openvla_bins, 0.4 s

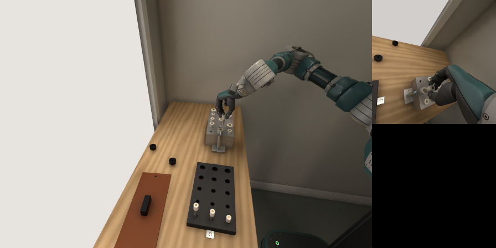R 160 -39 729, 2 81 59, -62 -45 64, 8, tips 16 34 124, 24 59 125, 6 56 125, -10 42 56, -22 41 51. Base. Camera 1439, -1 -81 -59

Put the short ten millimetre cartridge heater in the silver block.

132 124 182 129 140 137 0 128 128 128 128 128 128 128 128 128 127 129 128 128 128 128 128 128 128
